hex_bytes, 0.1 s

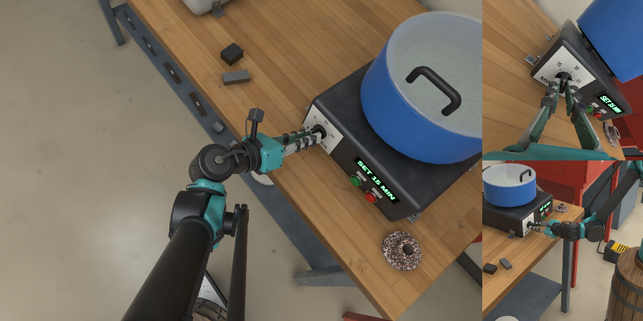R 189 618 315, 86 29 42, 51 -53 -68, 12. Camera 1562, 5 92 38, 100 -5 0

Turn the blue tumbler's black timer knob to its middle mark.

80280A8008667FF91AFFF
